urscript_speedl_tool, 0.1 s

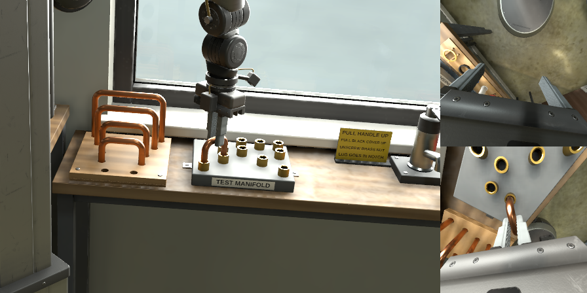R 46 613 1395, 0 100 0, 72 0 -69, 14. L -547 398 1057, 0 100 0, -68 0 -73, 110. Camera 1445, 4 41 91, 100 -9 0

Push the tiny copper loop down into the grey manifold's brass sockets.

speedl(in_tool([0.007, -0.004, 0.045, 0.00, 0.00, 0.00]), a=5) # right
rq_move(254) # right
speedl(in_tool([0.000, 0.000, 0.000, 0.00, 0.00, 0.00]), a=5) # left
rq_move(0) # left
